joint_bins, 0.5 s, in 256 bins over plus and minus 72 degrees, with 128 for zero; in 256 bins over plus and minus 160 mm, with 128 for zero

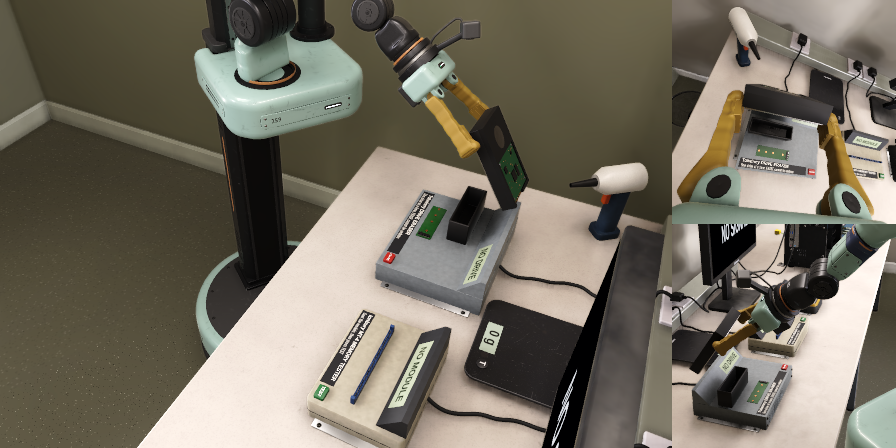R joints -23 13 128 152 15 13, 419 185 196, 67 42 -62, 60 -79 12, 92. Torso joints 591. Camera 990 -313 669, -67 32 -66, 44 90 0

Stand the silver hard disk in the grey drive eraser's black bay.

143 131 114 9 132 240 211 128
